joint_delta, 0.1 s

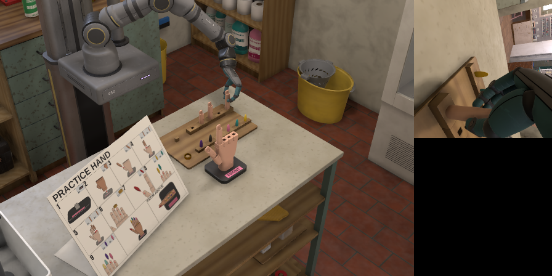R joints -53 57 3 79 -60 61 84, 434 312 73, 0 -50 -87, 100 0 0, 13, tips 13 25 104, 18 51 105, 3 51 105. Torso joints 592. Base. Camera 1618 -879 1251, -57 52 -63, 67 74 0

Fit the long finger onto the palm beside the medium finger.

R502478503508505508487487t501508498i500496499m500498499
